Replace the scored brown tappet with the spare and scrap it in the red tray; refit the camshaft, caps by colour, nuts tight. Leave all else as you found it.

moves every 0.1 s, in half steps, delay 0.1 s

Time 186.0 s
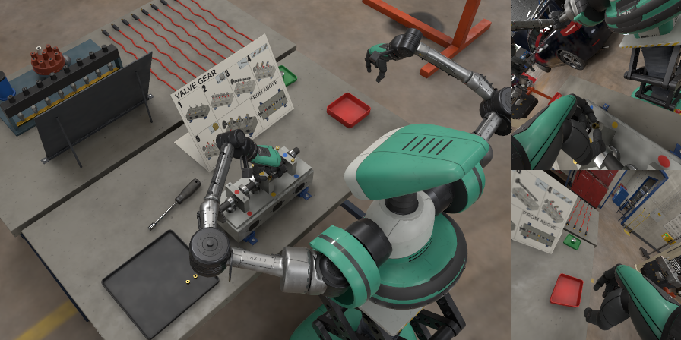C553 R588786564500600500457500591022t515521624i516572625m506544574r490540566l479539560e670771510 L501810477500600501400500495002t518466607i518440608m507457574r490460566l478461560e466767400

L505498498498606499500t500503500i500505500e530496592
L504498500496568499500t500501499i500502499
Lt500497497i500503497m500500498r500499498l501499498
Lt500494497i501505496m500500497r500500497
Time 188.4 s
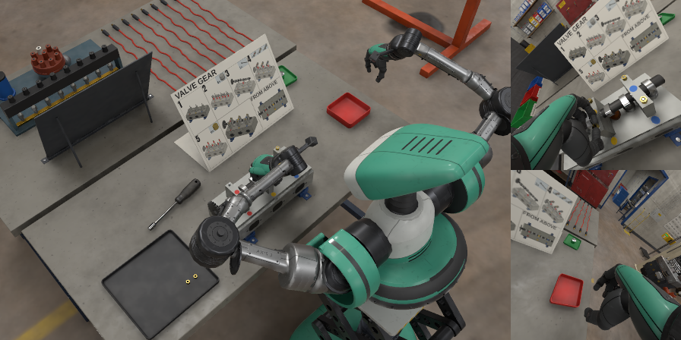C553 R588786564500600500457500590022t515521624i516572625m506544574r490540566l479539560e670771510 L500810476501600500585499448000t517464606i520445608m507455563r490458556l478458551e472745398

L506498500499386504500e551466602
L506498500497386501500e570444586
L506498500497386501500t502494498i500506497e582436573
L506498502499386502500t501498499i500502499e573454562
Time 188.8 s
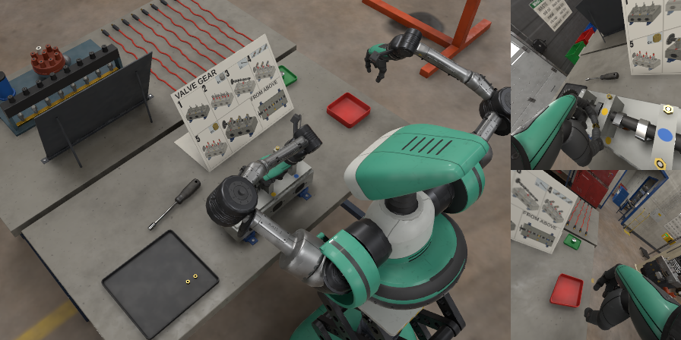C553 R588786564500600500457500590022t515521624i516572625m506544574r490540566l479539560e670771510 L501810476501600500596499529000t517464606i520445608m507455563r490458556l478458551e485735416

L504498501499394502500t500501500i500499500
L501498503499432502500t500502500
L501500503498482499500t500502500i500499499e509500510
L501498498498540499500t500503501i500498500
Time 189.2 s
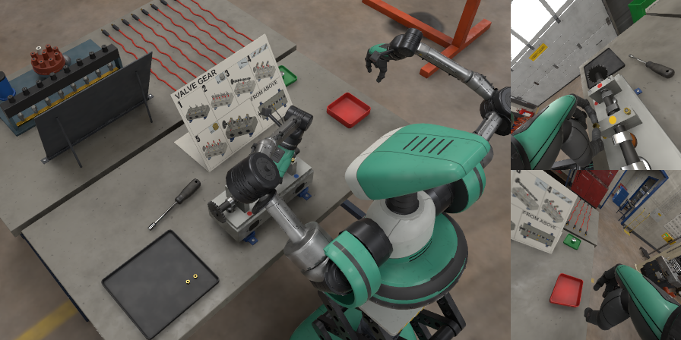C553 R588786565500600500457500591022t515521624i516572625m506544574r490540566l479539560e670771510 L502810476500600500562500578002t517466606i520443608m507455563r490458556l478458551e491734422

L499498497500582500500t500504500i500494500m500501502r500501502l500501501
L498498499501602498500t501502500i499494500m500501505r500503503e480482450
L498498499501606498500i498497500m500502507r500501506l501502505e467492439
L498498499502606501500m500501507r500501504l500501504
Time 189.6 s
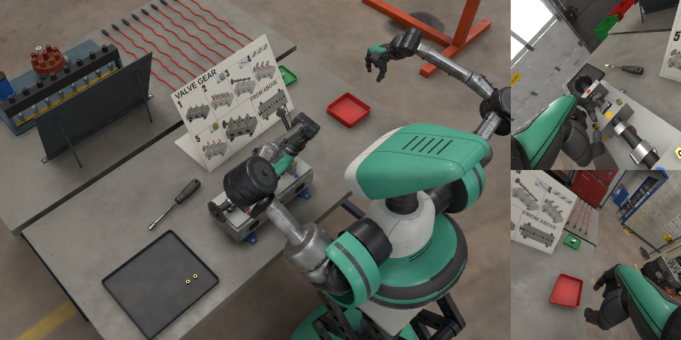C553 R588786564500600500457500590022t515521624i516572625m506544574r490540566l479539560e670771510 L502810476501600499596500529008t517469606i519437608m507456566r490460558l478459552e487731412

L497500501502606501500m499500506r500500503
L497500501501606498500r500500502l501502503
L497498501501606498500r500500502l501501503e452534399
L498500499501606498500m500500501r500500502
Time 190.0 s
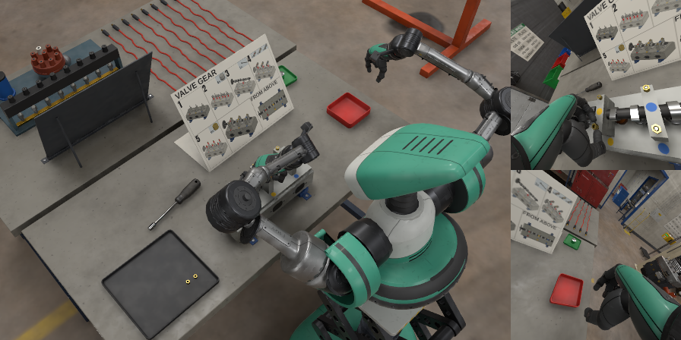C553 R588786564500600500457500590022t515521624i516572625m506544574r490540566l479539560e670771510 L501810476500600499588499452007t518469606i518437608m506457573r490460563l479461557e476736394

L500500500503606499500r500500502e464552401
L499500502503602499500r500500502l500500501
L497498503503598499500l500500501
L497500501501592496500
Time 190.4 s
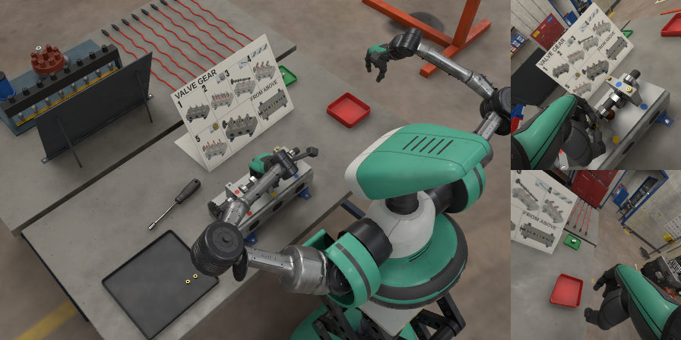C553 R588786564500600500457500590022t515521624i516572625m506544574r490540566l479539560e670771510 L501810477499600499530500405007t518469606i518437608m506457574r490460565l479461559e470747377

L497500503501588496500
L499500504501588496500t500496500i500505500e482558497
L501500503501590498500t500495500i500506500e478572519
L499502502499594497500i501506499
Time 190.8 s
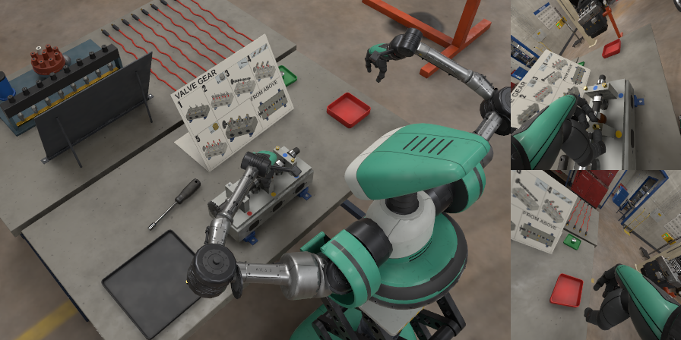C553 R588786564500600500457500591022t515521624i516572625m506544574r490540566l479539560e670771510 L501810477499600500464499407004t518467606i518439609m506457574r490460566l479461559e466760375

L499502502500600496500t500502500i501506499
L503500503500596496500i500501499
L504500501500560496500t500499499i500504498m500500499r500500499
Lt500494497i501506496m500500497r500500497l500500498
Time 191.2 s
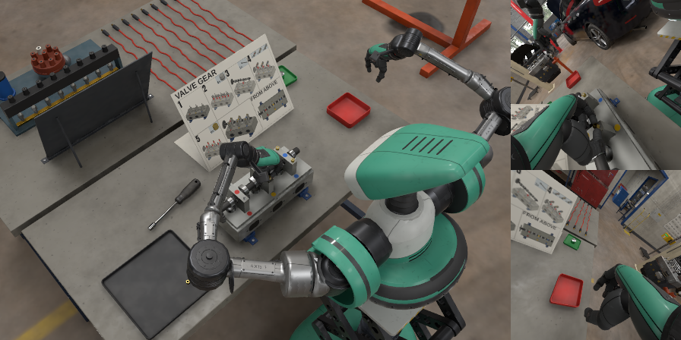C553 R588786565500600500457500591022t515521624i516572625m506544574r490540566l479539560e670771510 L501810478499600500413500450003t518468607i519443608m506457574r490460566l479461559e465765387

Lt500492496i501507496m500500497l501500497
L501498498m500500497r500500497
L501498498500492500500i502507497m500500497r500500497l501499497
L499498497499460502500t501495498i501507497m500500497
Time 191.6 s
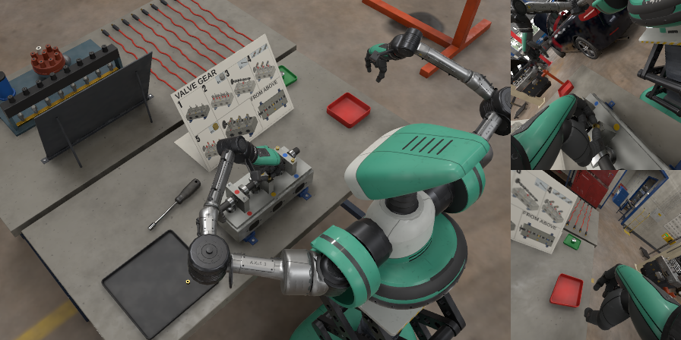C553 R588786564500600500457500590022t515521624i516572625m506544574r490540566l479539560e670771510 L501810477500600500412500453000t517465605i519444607m506457570r490460562l479461556e465766386

L499498497499428502500i501506497m500500497r500500497l500500498e503482446
L499498497500414500500m500500497r500500497l500500498
L499498497500414500500m500500497l500500498
L499498497500412500500t501496498m500500497r499499498l500499498
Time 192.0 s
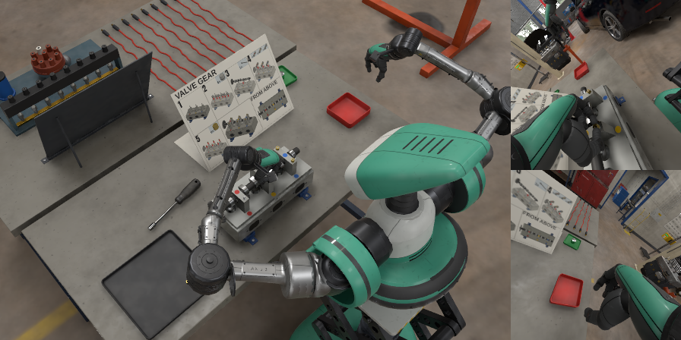C553 R588786564500600500457500590022t515521624i516572625m506544574r490540566l479539560e670771510 L500810477500600499446499416000t518465606i519444608m506457566r491460559l479460553e466762376

L501498496500412500500m500499498e510470480
L501498496500412500500l500499499
L503498497500412500500m500499499r500499499l500499499
L503496497499412502500
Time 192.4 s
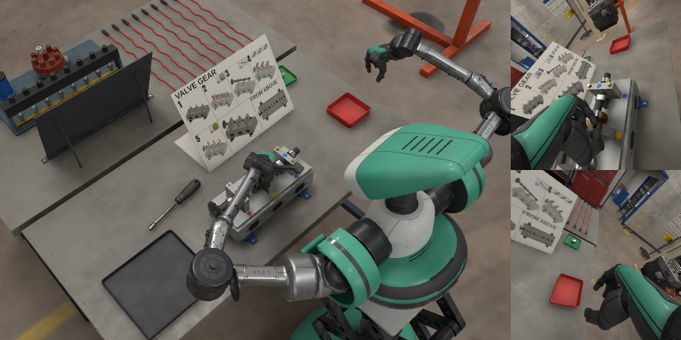C553 R588786564500600500457500590022t515521624i516572625m506544574r490540566l479539560e670771510 L500810477501600499507499400000t518465606i519444608m506456563r490459557l478459552e467756375

L503498497499412502500e511456557
L505498498499412502500r500498499
L505498498499412502500
L504498500499412504500e526458591
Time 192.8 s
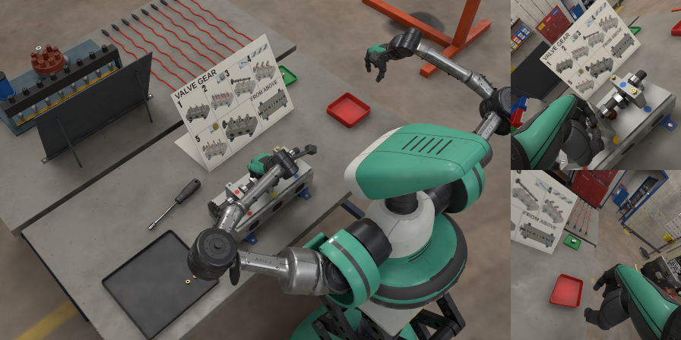C553 R588786564500600500457500590022t515521624i516572625m506544574r490540566l479539560e670771510 L500810476501600500566499425001t518465606i519444608m506455563r490457556l478459551e470748388

L504498500499412504500l500499500
L506498500499412502500
L506498500499412502500e535482584
L506498500499412502500e542476576
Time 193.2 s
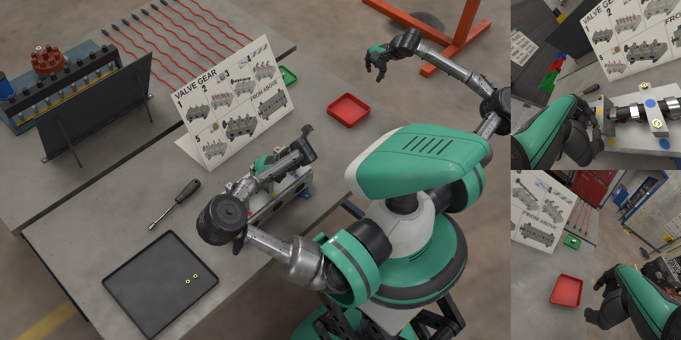C553 R588786564500600500457500590022t515521624i516572625m506544574r490540566l479539560e670771510 L501810476501600500596499472001t518465606i519444608m506455563r490457556l478458551e474744402

L506498500497412501500e557456564
L504498500497412501500e569444556
L504498501499412502500e563458549
L504498501499410502500e552474543
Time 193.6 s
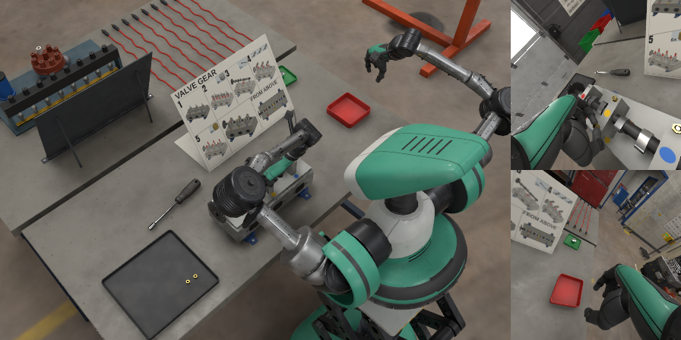C553 R588786564500600500457500591022t515521624i516572625m506544574r490540566l479539560e670771510 L501810476500600500590500543000t518465606i519444608m506455563r490457556l478458551e488733418

L504498501500420500500
L503498503500452500500
L501500503
L502500501500496500500
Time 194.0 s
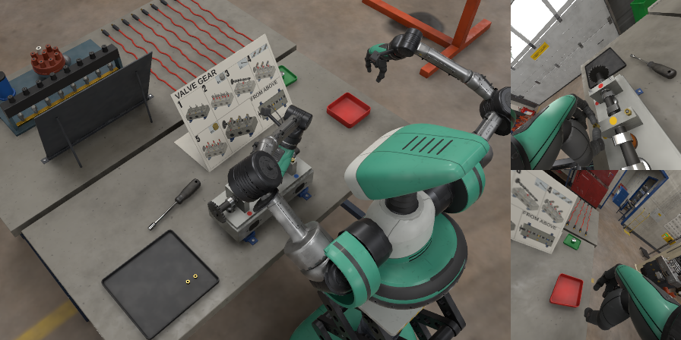C553 R588786564500600500457500590022t515521624i516572625m506544574r490540566l479539560e670771510 L502810476500600500563500578000t518465606i519444608m506455563r490457556l478458551e492733422

hold
hold
L499496502
L499490502
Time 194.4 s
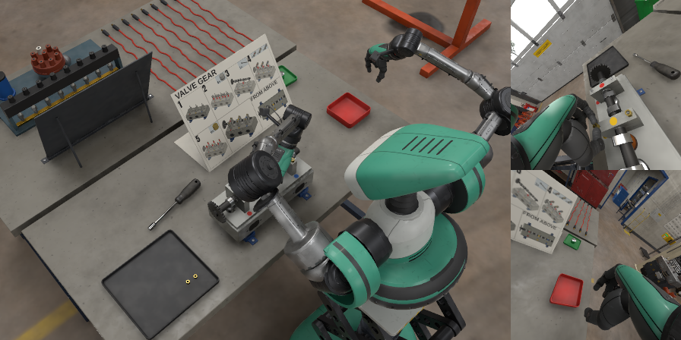C553 R588786564500600500457500590022t515521624i516572625m506544574r490540566l479539560e670771510 L502810476500600500561500579000t518465606i519444608m506455563r490457556l478458551e492733422

L501484503t500497499
L500480500
L496474494e504486489
L490472488500504500500e510472478
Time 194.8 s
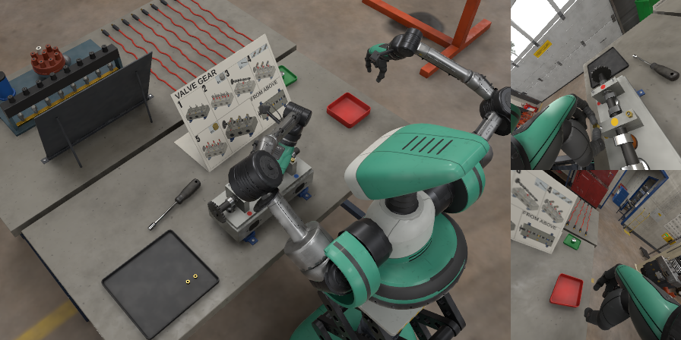C553 R588786564500600500457500591022t515521624i516572625m506544574r490540566l479539560e670771510 L502806476500600500561500579000t518465606i519445608m506455563r490457556l478458551e493731421

L473478469500516500500e503464456
L457484450500532500500e483472432
L441490435498544499500
L433496428498550499500
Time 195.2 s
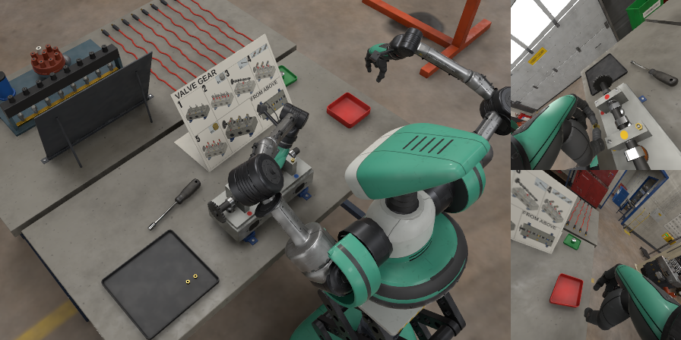C553 R588786565500600500457500590022t515521624i516572625m506544574r490540566l479539560e670771510 L495802468500600500574500568000t518465606i519445608m506455563r490457556l478458551e489726407

L430500425500554500500e444522376
L431500423500556500500e434554362
L431500423500554500500e439580355
L431500423500554500500e452606350
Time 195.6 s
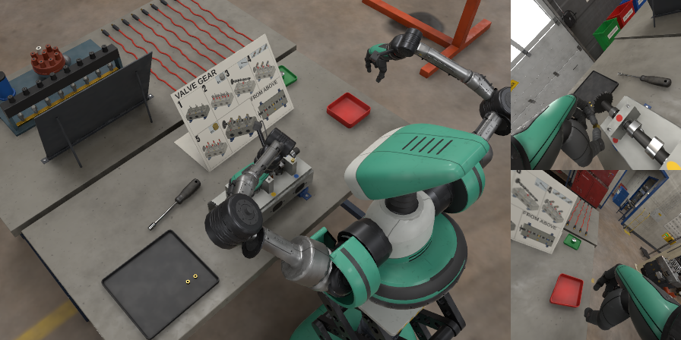C553 R588786564500600500457500590022t515521624i516572625m506544574r490540566l479539560e670771510 L480802452501600500594499533000t518465606i519445608m506455563r490457556l478458551e476736378

L430500425500554500500e469632350
L430502425499554502500e493652359
L430504425501554503500e524652368
L430510425501554503500
